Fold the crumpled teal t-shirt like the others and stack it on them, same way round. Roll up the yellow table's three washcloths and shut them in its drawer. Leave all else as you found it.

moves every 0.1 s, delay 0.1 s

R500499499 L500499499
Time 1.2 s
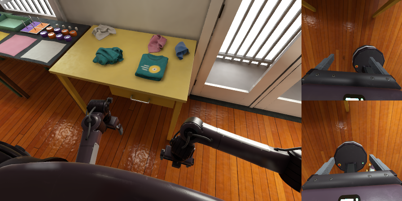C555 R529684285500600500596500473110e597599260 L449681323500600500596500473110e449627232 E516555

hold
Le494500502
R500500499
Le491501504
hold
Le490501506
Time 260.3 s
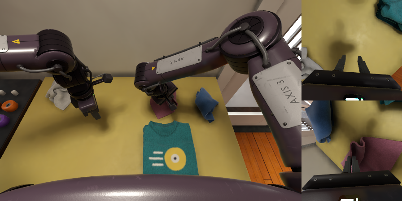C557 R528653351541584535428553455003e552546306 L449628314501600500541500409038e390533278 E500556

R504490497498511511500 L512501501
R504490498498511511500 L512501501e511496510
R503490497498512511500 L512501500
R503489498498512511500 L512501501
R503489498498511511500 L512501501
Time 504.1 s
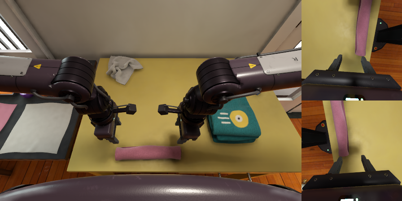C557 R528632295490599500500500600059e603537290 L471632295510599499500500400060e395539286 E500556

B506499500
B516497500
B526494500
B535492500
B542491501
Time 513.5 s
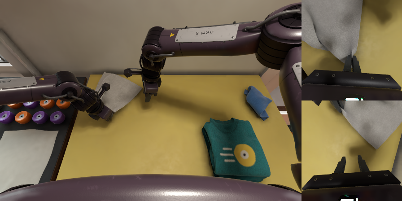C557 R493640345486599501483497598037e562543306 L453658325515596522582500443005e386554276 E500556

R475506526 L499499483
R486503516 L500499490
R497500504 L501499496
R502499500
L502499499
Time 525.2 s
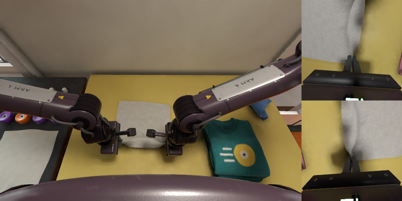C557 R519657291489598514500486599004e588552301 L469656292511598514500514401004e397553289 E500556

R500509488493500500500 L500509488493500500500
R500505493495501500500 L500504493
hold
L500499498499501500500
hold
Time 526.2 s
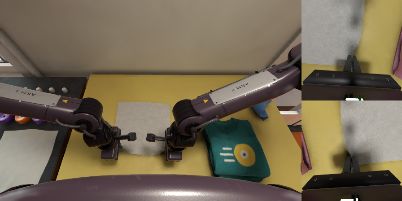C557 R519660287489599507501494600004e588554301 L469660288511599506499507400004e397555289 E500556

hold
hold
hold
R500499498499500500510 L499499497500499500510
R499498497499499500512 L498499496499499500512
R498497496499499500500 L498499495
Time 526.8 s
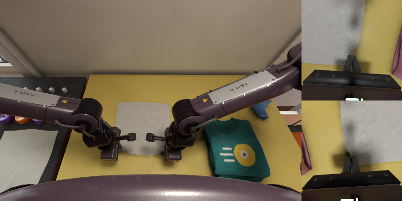C557 R518660287489599506500494600004e587554301 L469659287511599506500506400004e396555289 E500556

R497498496498500500514 L498499495499500501520
R497498496 L498499495498500501500
R498496496499500500512 L499498495498500500512
R500487494497500500500 L499488494497500500500
R500479496496500500500e504485498 L500478496497500500500
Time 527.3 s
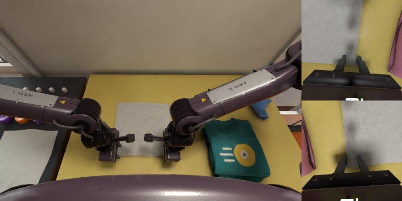C557 R517657285489599502500498600036e587552301 L468657284510599502500502400036e395553287 E500556

R500482510e503484498 L501481511498500500500
R499490527499500500504 L502490527499500500504
R499494535 L502494535
R499494537 L502495536
R499493535 L502494535e509492507
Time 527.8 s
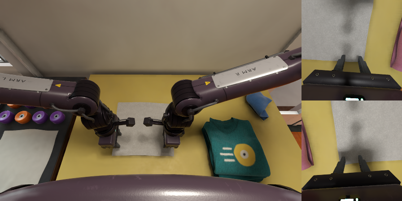C557 R516651299489599499500501600040e589547300 L468651298511599500500500400040e396549288 E500556

R500494534 L502494534
R500498532 L501498533
R500503531e493499503 L500503533
R500505531e490500504 L500504533
R500504531e491502504 L500504533
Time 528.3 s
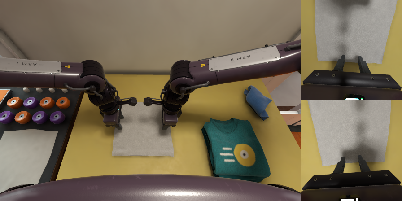C557 R516651317490599499500501600040e586545301 L469651318510599500500500400040e401547292 E500556

R500504530e491503504 L501504532
R501505530e490504504 L501505532
R501505530e487504505 L500504533
R500503529 L500503530
R500502517501500500500 L500502517
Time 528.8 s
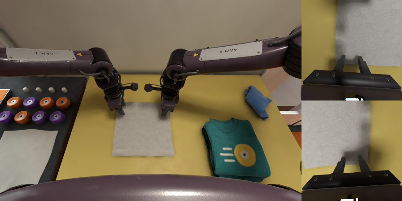C557 R516654334489599499500501600040e580547303 L469654336511599500500500400040e409549297 E500556

L500501504
hold
hold
R501499500
hold
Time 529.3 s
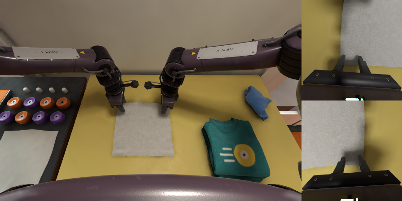C557 R516654336489599500500500600040e580548304 L469654337511599500500500400040e409549297 E500556

R499504500 L499504500
R497510501 L497511499
R497514501 L497514499
R498514500 L499513499
R500509499 L500509499
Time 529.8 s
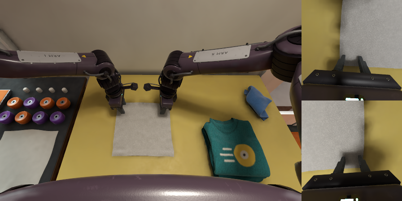C557 R515659336489599500500500600040e578550304 L468659337511599500500500400040e410551297 E500556

R501503499
hold
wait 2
R500500499 L500500499
R500501499 L500501499500501500500
R500502498501501500500
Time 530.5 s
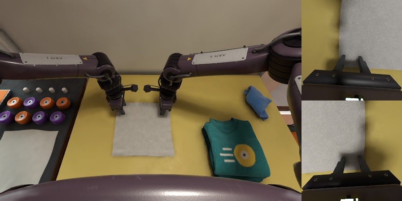C557 R515661336489599500500500600040e577552304 L468661337511599500500500400040e410553298 E500556

L501501499
hold
R500502498 L500501499
R500502498500500500493 L500502499500500500493
R500502498
hold
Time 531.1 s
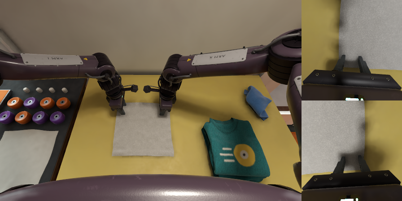C557 R515661337490599501501499600040e577552305 L468661338510599500500500400040e410553298 E500556

L501502499500500500504
hold
hold
R501503498499500500494 L500501499499500500494
hold
R501502499500500500500 L501502499500500500500
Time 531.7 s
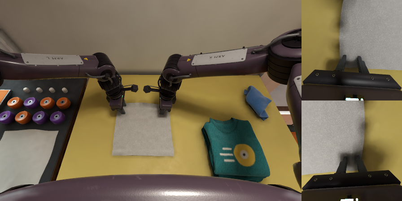C557 R515661337490599500501500600028e577552305 L468661338510599500500500400034e411553298 E500556

hold
hold
hold
R501503498500500500494 L500502498500500500494
hold
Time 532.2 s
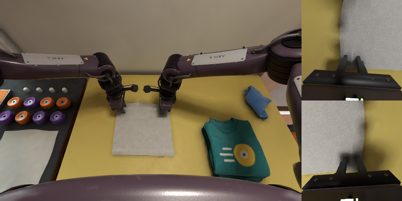C557 R515661337490599501501500600028e577552305 L468661338510599500500500400028e411553298 E500556

hold
hold
R501502498
L500503499
R501503499500500500493 L500502499500500500493
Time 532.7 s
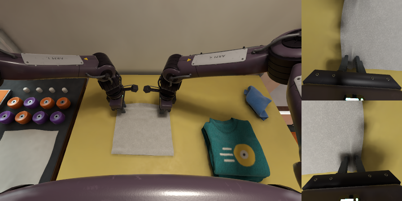C557 R515661337490599501501499600022e577552305 L468661338510599500500500400023e411553298 E500556

hold
hold
R501502499
hold
hold
R501503498500500500494 L500502498500500500494
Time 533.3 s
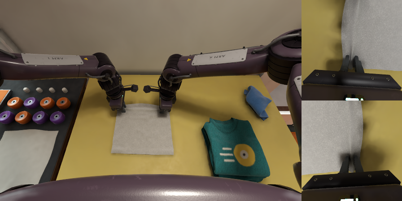C557 R515661337490599501501499600016e577552305 L468661338510599500500500400016e410553298 E500556

hold
hold
L500503499
R501502499
L500502499
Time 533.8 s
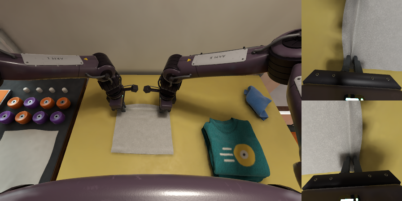C556 R515661337490599501501499600010e577552305 L468661338511599500500500400011e410553298 E500556

R500503499499500500495 L500502499499500500495
R500503499499500500495 L500502499499500500495
L500502499500500500495
hold
hold
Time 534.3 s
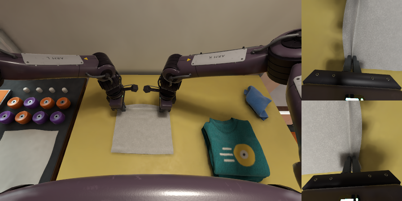C557 R515661337490599500501500600005e577552305 L468661338511599500500500400005e410553298 E500556

R501502498500500500490
hold
R500503499 L500502498500500500490
hold
hold
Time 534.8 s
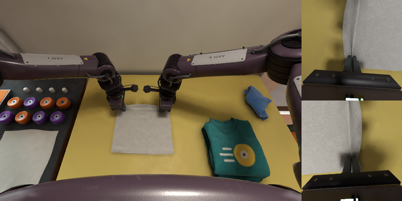C557 R515661337490599500501500600004e577552305 L468661338511599500500500400004e410553298 E500556

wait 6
R501494499 L500493499
R501485500500499500500 L499485499
R501480501 L500480500
R501477501 L500478500499500501500
R500474502 L500474502
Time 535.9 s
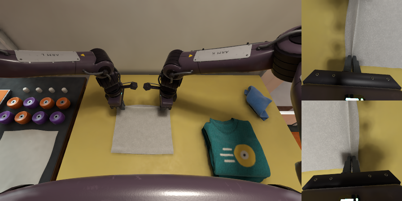C557 R515656337490599500500500600004e579549304 L468656337511599500500500400004e409551297 E500556

R501471505 L501470506500500500500
R501469507 L500469507
R500469507e498483498 L500468507
R500468508e497482498 L500468506e504482499
R500468507e497484498 L500469506
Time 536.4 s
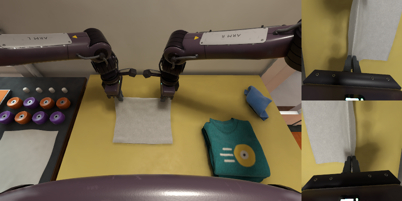C557 R515638340490599500500500600004e580539302 L468638341510599499500499400004e408541295 E500556

R500469507e497486498 L500469506
R501470508e495486498 L501469507
R500470509 L501470509
R500470510 L501470510
R501470511 L500470510e512481500
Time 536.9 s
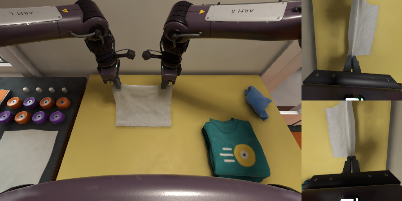C557 R515622346490599500500500600004e578531301 L468622346510599499500499400004e410533295 E500556

R501470511 L500470510e513479499
R501470510 L501470510e514482500
R500473508e488484497 L500474507e514480498
R500487496501499500500e497486495 L500487495502500500500
R500502483503499500500e510495495 L500501482503500500500
